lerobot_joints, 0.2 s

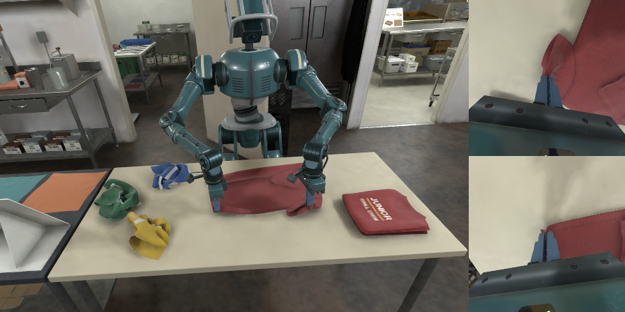R joints 63 27 -71 67 64 -84 -62, 567 -183 833, 5 1 -100, -98 -17 -5, 4. L joints 70 18 -75 54 68 -84 -46, 600 158 858, 4 2 -100, -99 -16 -4, 2. Torso joints 417. Base. Camera 1312 -120 1524, -85 2 -53, 5 100 -5
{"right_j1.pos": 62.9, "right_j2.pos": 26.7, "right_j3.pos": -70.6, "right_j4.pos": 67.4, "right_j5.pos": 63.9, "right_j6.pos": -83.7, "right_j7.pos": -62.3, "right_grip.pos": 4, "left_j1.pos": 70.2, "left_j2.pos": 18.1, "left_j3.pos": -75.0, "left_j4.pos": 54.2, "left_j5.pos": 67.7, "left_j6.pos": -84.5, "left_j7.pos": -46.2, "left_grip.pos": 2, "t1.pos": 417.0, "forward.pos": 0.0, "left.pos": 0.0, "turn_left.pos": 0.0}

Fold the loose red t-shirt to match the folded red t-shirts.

{"right_j1.pos": 62.3, "right_j2.pos": 29.2, "right_j3.pos": -70.2, "right_j4.pos": 72.2, "right_j5.pos": 63.1, "right_j6.pos": -83.1, "right_j7.pos": -60.2, "right_grip.pos": 0, "left_j1.pos": 70.5, "left_j2.pos": 22.7, "left_j3.pos": -74.4, "left_j4.pos": 65.3, "left_j5.pos": 66.8, "left_j6.pos": -86.8, "left_j7.pos": -40.3, "left_grip.pos": 5, "t1.pos": 417.1, "forward.pos": -0.1, "left.pos": 0.0, "turn_left.pos": 0.0}
